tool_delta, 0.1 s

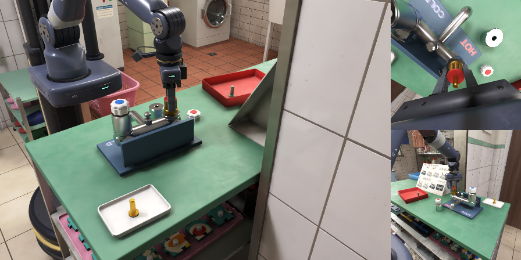R -67 432 822, 0 100 0, -17 0 99, 35. Base. Camera 552, 0 54 84, 100 -1 0

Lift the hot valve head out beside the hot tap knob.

R501500497499500468465 B500500500
